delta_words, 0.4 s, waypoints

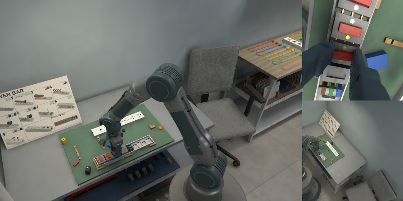R -179 1008 807, -6 99 10, -51 -11 85, 30. Base. Camera 1862, 1 64 77, 100 -1 0

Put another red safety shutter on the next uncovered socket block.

R open 15 B501499500
